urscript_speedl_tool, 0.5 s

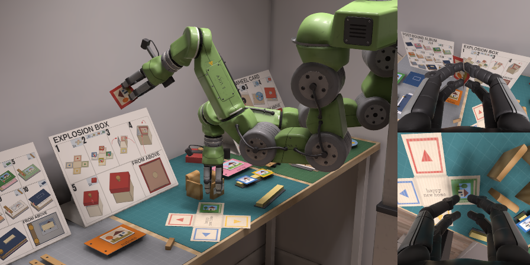R 38 758 1700, 0 100 0, 11 0 99, 13, tips 18 -14 147, 18 15 147, -18 14 147, -18 -14 146. L -195 393 1551, -74 58 35, 44 1 90, 0, tips 18 6 146, 18 -6 145, -18 -6 145, -18 6 146. Base. Camera 833, 0 32 95, 100 1 0

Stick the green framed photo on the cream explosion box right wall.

speedl(in_tool([0.006, 0.004, 0.036, 0.00, 0.01, 0.55]), a=5) # right
rq_move(120) # right
set_thumb([0.000, -0.050, 0.000]) # right
set_index([0.000, 0.050, 0.000]) # right
set_middle([0.000, 0.050, 0.000]) # right
set_ring([0.000, -0.050, 0.000]) # right
speedl(in_tool([0.000, 0.000, -0.001, 0.00, 0.00, 0.00]), a=5) # left
rq_move(255) # left
set_thumb([0.000, 0.000, 0.000]) # left
set_index([0.000, 0.000, 0.000]) # left
set_middle([0.000, 0.000, 0.000]) # left
set_ring([0.000, 0.000, 0.000]) # left
set_base([0.000, 0.000, 0.000])
